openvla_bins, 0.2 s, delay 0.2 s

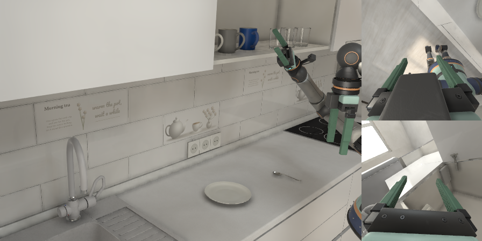R 355 -295 1413, -57 -44 -69, 5 -86 51, 80. L 410 61 1004, -3 95 30, 1 -30 95, 80. Camera 1701, 3 -95 -30

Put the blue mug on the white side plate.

125 114 158 93 165 116 255 128 128 128 128 128 128 255
